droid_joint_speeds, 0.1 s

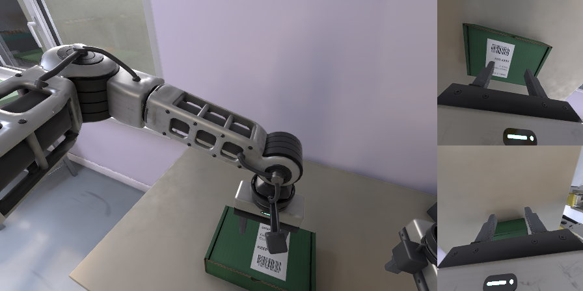R joints 107 65 -125 131 -98 71 -19, 319 -248 163, 0 0 -100, -100 9 0, 60. L joints 96 12 -108 105 -89 72 86, 357 -9 166, 1 0 -100, 10 100 0, 64. Torso joints 465. Base. Camera 123 21 570, 76 20 -62, 25 -97 0

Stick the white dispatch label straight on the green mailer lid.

[0.00, 0.00, 0.00, 0.00, 0.00, 0.00, -0.01, 0.45, 0.30, 0.46, 0.22, -0.01, 0.40, 0.33, -0.54, 0.27, 0.000, 0.000, 0.000, 0.00]
